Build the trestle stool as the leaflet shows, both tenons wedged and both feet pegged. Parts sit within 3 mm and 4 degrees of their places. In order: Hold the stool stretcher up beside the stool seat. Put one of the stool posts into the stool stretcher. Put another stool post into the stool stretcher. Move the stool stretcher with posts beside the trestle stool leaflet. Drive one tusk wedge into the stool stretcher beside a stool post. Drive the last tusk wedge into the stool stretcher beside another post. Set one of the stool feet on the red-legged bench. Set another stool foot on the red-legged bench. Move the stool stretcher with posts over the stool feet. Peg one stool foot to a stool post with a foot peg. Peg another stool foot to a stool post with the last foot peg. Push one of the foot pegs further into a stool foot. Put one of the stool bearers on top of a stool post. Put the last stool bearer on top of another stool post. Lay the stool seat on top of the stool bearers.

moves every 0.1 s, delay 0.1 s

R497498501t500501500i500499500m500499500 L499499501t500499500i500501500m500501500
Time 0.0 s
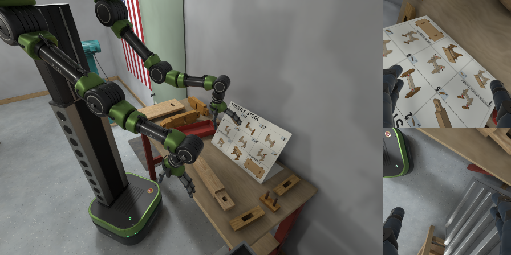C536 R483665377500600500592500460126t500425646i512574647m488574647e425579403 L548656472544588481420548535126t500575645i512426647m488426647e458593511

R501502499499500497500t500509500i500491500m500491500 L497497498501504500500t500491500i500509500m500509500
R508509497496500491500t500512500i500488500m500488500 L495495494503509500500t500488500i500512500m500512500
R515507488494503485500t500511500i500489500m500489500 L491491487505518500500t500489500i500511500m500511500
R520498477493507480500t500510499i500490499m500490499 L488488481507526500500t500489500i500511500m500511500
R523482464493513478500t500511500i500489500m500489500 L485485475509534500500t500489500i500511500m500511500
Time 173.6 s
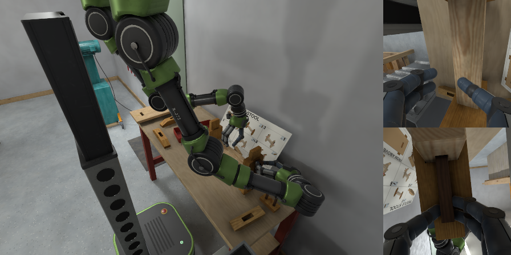C536 R573656395442528577420498441012t500485645i512514647m488513647e512614366 L546654430469590469586540532031t500524645i512477646m488476647e464608460

R498503500
hold
hold
hold
R498503501
R498508501
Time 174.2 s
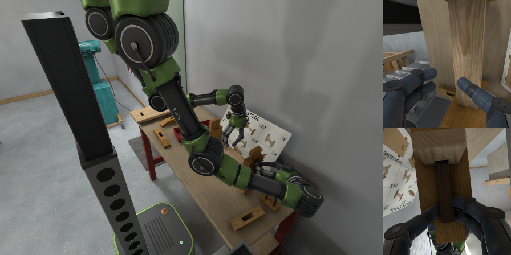C536 R573657395443528577419498441012t500485645i512514647m488513647e512613366 L546654430469590469586540532031t500524645i512477646m488476647e464608460

R498512501
R498514501
R498514501
R498514501
R498514501
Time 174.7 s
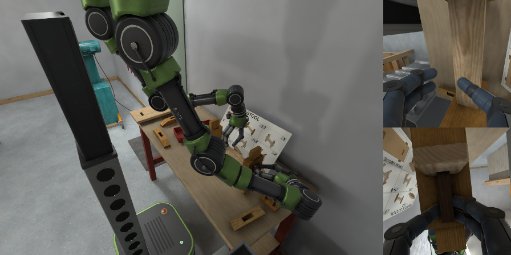C536 R573662395442528577420498441012t500485645i512514647m488513647e514613366 L546654430469590469586540532031t500524645i512477646m488476647e464608460

R497515501
R497515501
R498514501
R498509501
R498505501
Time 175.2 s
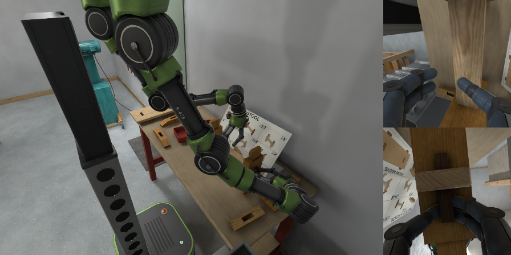C536 R573668396443527577419498441012t500485645i512514647m488513647e517611365 L546654430469590469586540532031t500524645i512477646m488476647e464608460

hold
hold
hold
Rt500519492i500481491m500482492
Rt500506498i500493498m500494498
Rt500499500i500501500m500501500
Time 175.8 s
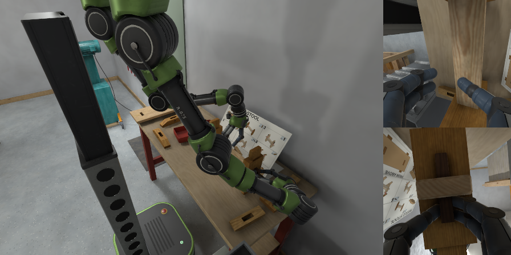C536 R572669396442528577420498441012t500484645i512513647m488513647e518610364 L546654430469590469586540532031t500524645i512477646m488476647e464608460

Rt500498500i500502500m500502500
Rt500497500i500503500m500503500
Rt500497500i500504500m500504500
Rt500494500i500507500m500507500
Rt500497500i500505499m500507499
Rm500507499
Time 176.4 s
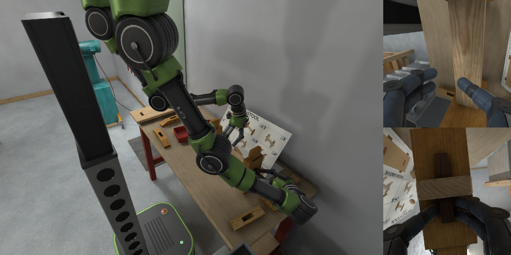C536 R573669396443528577419498441026t500478645i512521647m488521647e518610364 L546654430469590469586540532031t500524645i512477646m488476647e464608460

Ri500501500m500503500
Rm500500501
hold
Rm500498500
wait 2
R506495491 L493492505499496495500t500509500i500491500m500492500
R513489481 L487483510497491490500t500518500i500482500m500483500
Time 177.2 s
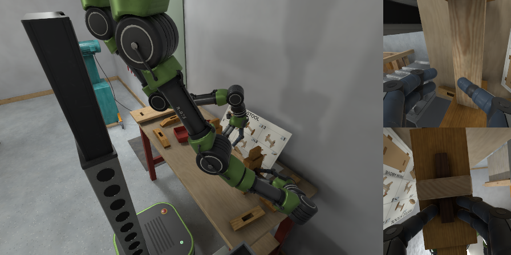C536 R573669396443528577419498441027t500478645i512522647m488522647e518610364 L546654430469590469586540532031t500524645i512477646m488476647e464608460

R517476475 L479471519495484483500t500518500i500482500m500483500
R513467476 L471460526493479477500t500512500
R504474482500501499500 L463453534491473473500
R496487489 L457450542490469472500
R493497495 L453452550489467474500
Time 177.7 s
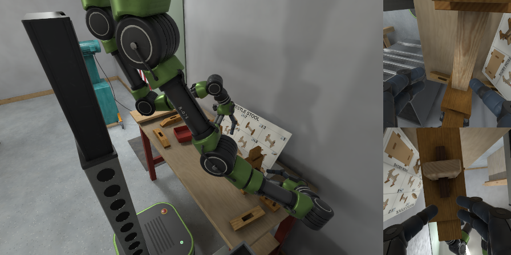C536 R577661387443528577419498441027t500478645i512522647m488522647e521608361 L538642439503590458583521551067t500543645i512459646m488459647e445617465

R495500498500501500500 L451456556489466477500
L451463561489466481500
L450470564490467484500
L450479566490468488500
L449486568490469492500
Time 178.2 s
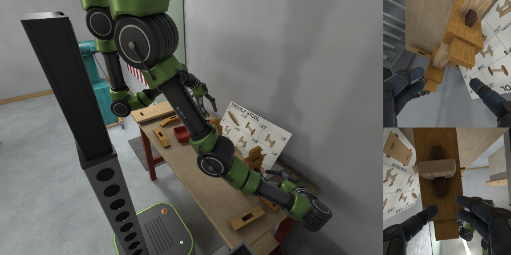C536 R576661387444528578418498442027t500478645i512522647m488522647e520609361 L520626465550575457554512584068t500543645i512458646m488458647e406621470

R498499500 L449495570490470495500
L450502570490472498500
L451510569491473501500
L452516569492475504500
L453523568494476507500
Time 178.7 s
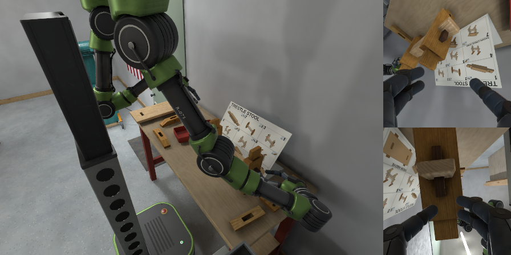C536 R576661386444528578418498442027t500478645i512522647m488522647e520609361 L502626493565569470520523595068t500543645i512458646m488458647e391617458

L454529567495477508500
L455535564496478510500
L455539562496479511500
L456542561498480512500
L457546560499481513500
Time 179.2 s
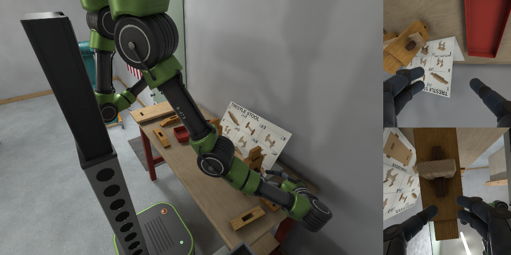C536 R576661386444528578418498442027t500478645i512522647m488522647e520609361 L488638516564575483492529595068t500543645i512458646m488458647e395617451

L459549558501482514500
L460552556502483515500
L461555553503483515500
L461557552505484515500
L462559550506485515500
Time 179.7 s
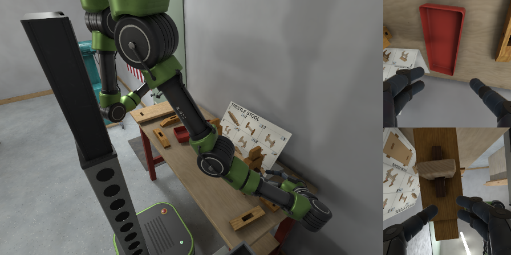C536 R576661386444528578418498442027t500478645i512522647m488522647e519609361 L472660541550587499463522590068t500543645i512458646m488458647e405619453

L463561548508486515500
L466560544508487514500
L469557540508488513500
L474547533507490511500
L480536526505493509500
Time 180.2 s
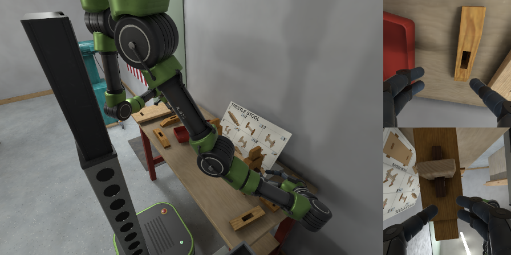C536 R576661387444528578418498442027t500478645i512522647m488522647e519609361 L461680557535593514447507584068t500543645i512458646m488458647e409621458

L487522516504495506500
hold
hold
hold
L499501501
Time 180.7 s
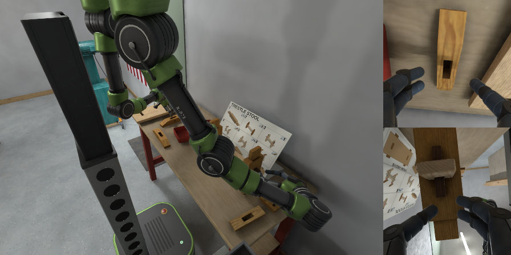C536 R576661386444528578418498442027t500478645i512522647m488522647e519609361 L457687563528594520442500581068t500543645i512458646m488458647e411621462

hold
hold
L502508503t500496500i500504500m500504500
L505516504t500495500i500505500m500505500
L507524506499501500500t500495500
